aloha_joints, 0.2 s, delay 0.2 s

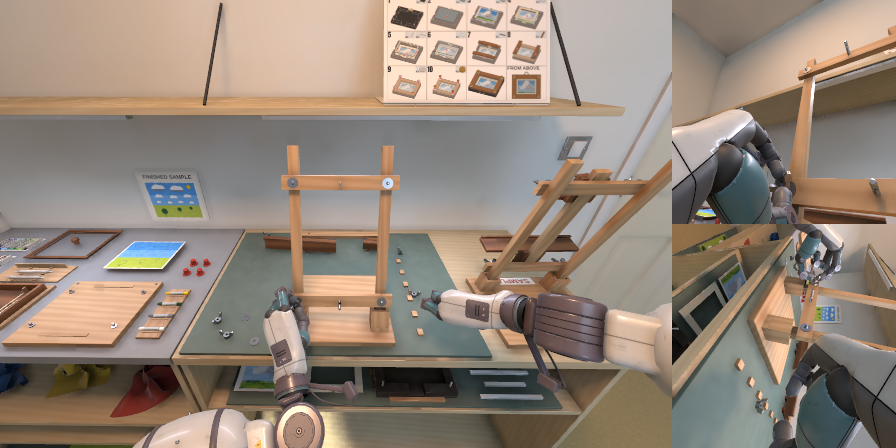R joints 105 76 -100 128 24 -25 -4, 676 -271 957, 77 -17 -61, 23 97 1, 20, tips 24 30 133, 25 86 135, 9 54 93. L joints 58 38 -74 120 -66 -92 118, 673 97 964, 96 -1 -27, -23 -50 -83, 3, tips 25 -41 133, 27 -73 135, 8 -55 81. Torso joints 459. Base. Head 0 30. Camera 217 0 1442, 87 0 -50, 0 -100 0
[1.012, 0.665, -1.295, 2.093, -1.144, -1.608, 2.064, 0.02, 0.025, -0.041, 0.133, 0.027, -0.073, 0.135, 0.008, -0.055, 0.081, 1.825, 1.334, -1.747, 2.226, 0.411, -0.441, -0.077, 0.17, 0.024, 0.030, 0.133, 0.025, 0.086, 0.135, 0.009, 0.054, 0.093, 0.459, 0.000, 0.000, 0.000, 0.001, 0.525]

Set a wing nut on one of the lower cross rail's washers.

[1.010, 0.662, -1.295, 2.089, -1.144, -1.607, 2.065, 0.00, 0.025, -0.043, 0.132, 0.028, -0.071, 0.134, 0.008, -0.055, 0.081, 1.825, 1.334, -1.747, 2.226, 0.411, -0.440, -0.077, 0.17, 0.024, 0.030, 0.133, 0.025, 0.086, 0.135, 0.009, 0.054, 0.092, 0.459, 0.000, 0.000, 0.000, 0.001, 0.525]
